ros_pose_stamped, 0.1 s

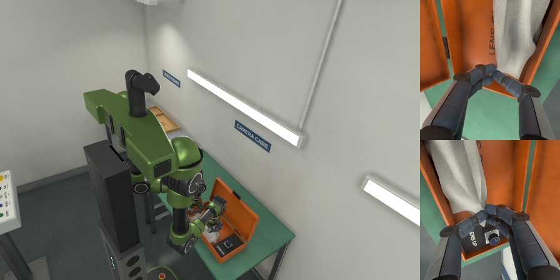R 410 -121 891, 35 -2 -94, 93 -7 35, 0, tips 0 -13 143, 12 0 144, -12 -1 146. L 416 63 880, 35 -2 -94, -93 7 -35, 0, tips 0 12 143, 12 2 146, -12 -1 144. Base. Camera -329 -810 2225, 55 61 -56, 77 -63 7
right_pose: {position: {x: 0.4100, y: -0.1209, z: 0.8909}, orientation: {x: 0.723, y: 0.668, z: 0.123, w: 0.130}}
right_gripper: {position: 0.0000}
right_thumb: {thumb_x: 0.0000, thumb_y: -0.0130, thumb_z: 0.1435}
right_index: {index_x: 0.0115, index_y: -0.0002, index_z: 0.1442}
right_middle: {middle_x: -0.0115, middle_y: -0.0013, middle_z: 0.1458}
left_pose: {position: {x: 0.4158, y: 0.0633, z: 0.8803}, orientation: {x: -0.668, y: 0.723, z: -0.129, w: 0.122}}
left_gripper: {position: 0.0000}
left_thumb: {thumb_x: 0.0000, thumb_y: 0.0125, thumb_z: 0.1428}
left_index: {index_x: 0.0115, index_y: 0.0016, index_z: 0.1460}
left_middle: {middle_x: -0.0115, middle_y: -0.0011, middle_z: 0.1435}
base: {forward: 0.0000, left: 0.0000, turn_left: 0.000}

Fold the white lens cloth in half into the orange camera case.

right_pose: {position: {x: 0.4350, y: -0.1227, z: 0.8707}, orientation: {x: 0.724, y: 0.669, z: 0.112, w: 0.120}}
right_thumb: {thumb_x: 0.0000, thumb_y: -0.0085, thumb_z: 0.1420}
right_index: {index_x: 0.0115, index_y: -0.0022, index_z: 0.1433}
right_middle: {middle_x: -0.0115, middle_y: -0.0076, middle_z: 0.1421}
left_pose: {position: {x: 0.4384, y: 0.0613, z: 0.8626}, orientation: {x: -0.670, y: 0.725, z: -0.119, w: 0.111}}
left_thumb: {thumb_x: 0.0000, thumb_y: 0.0092, thumb_z: 0.1412}
left_index: {index_x: 0.0115, index_y: 0.0072, index_z: 0.1432}
left_middle: {middle_x: -0.0115, middle_y: -0.0011, middle_z: 0.1429}
